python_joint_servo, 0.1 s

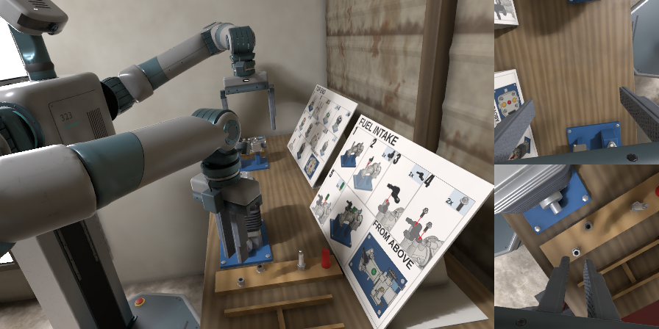R joints 94 46 -96 110 -88 86 0, 572 -236 97, 0 0 -100, 90 -44 0, 22. L joints 115 41 -104 112 -72 85 -8, 547 197 223, 0 0 -100, -97 -25 0, 126. Torso joints 683. Base. Camera 730 -701 493, -21 89 -39, 98 18 -13
right.servo_j([1.640, 0.801, -1.668, 1.922, -1.543, 1.504, 0.001])
right.gripper.move(0.022)
left.servo_j([2.013, 0.718, -1.820, 1.952, -1.251, 1.490, -0.142])
left.gripper.move(0.126)
torso.move(0.683)
base.move(0.000, 0.000, 0.000)

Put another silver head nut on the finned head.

right.servo_j([1.574, 0.801, -1.666, 1.928, -1.609, 1.476, -0.268])
left.servo_j([2.013, 0.718, -1.821, 1.952, -1.251, 1.489, -0.141])
